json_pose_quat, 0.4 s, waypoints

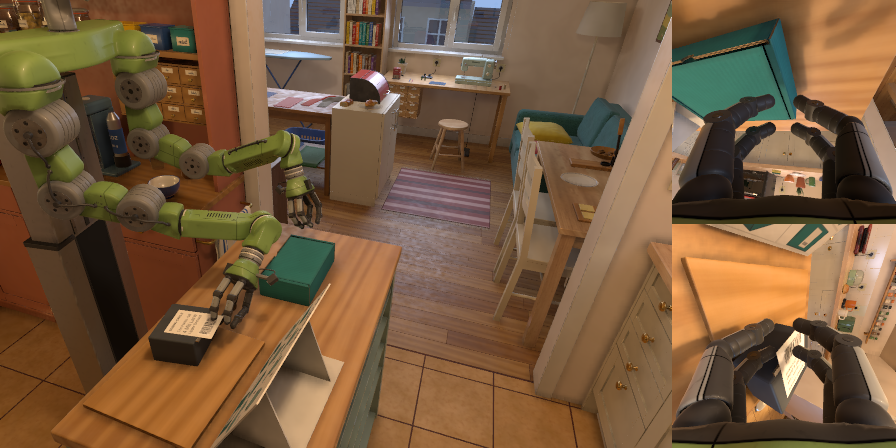R 514 -304 91, -14 -84 -53, -9 -52 85, 20, tips 18 -18 147, 18 18 146, -18 18 147, -18 -18 146. L 622 124 124, 36 -26 -90, 40 91 -11, 19, tips 18 18 146, 18 -18 145, -18 -17 145, -18 17 145. Base. Camera 883 -1008 808, -13 85 -51, 98 17 3
{"right": {"position": [0.514, -0.304, 0.091], "rotation": [0.484, 0.871, -0.072, -0.041], "gripper": 0.020, "thumb": [0.018, -0.018, 0.147], "index": [0.018, 0.018, 0.146], "middle": [-0.018, 0.018, 0.147], "ring": [-0.018, -0.018, 0.146]}, "left": {"position": [0.622, 0.124, 0.124], "rotation": [0.206, 0.186, 0.956, -0.098], "gripper": 0.019, "thumb": [0.018, 0.018, 0.146], "index": [0.018, -0.018, 0.145], "middle": [-0.018, -0.017, 0.145], "ring": [-0.018, 0.017, 0.145]}, "base": [0.000, 0.000, 0.000]}

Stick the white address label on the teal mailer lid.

{"right": {"position": [0.512, -0.305, 0.091], "rotation": [0.485, 0.871, -0.072, -0.040], "index": [0.018, 0.018, 0.147], "ring": [-0.018, -0.018, 0.147]}, "left": {"position": [0.621, 0.125, 0.125], "rotation": [0.195, 0.179, 0.960, -0.090], "gripper": 0.026, "thumb": [0.018, 0.021, 0.146], "index": [0.018, -0.021, 0.147], "middle": [-0.018, -0.021, 0.146], "ring": [-0.018, 0.022, 0.146]}}
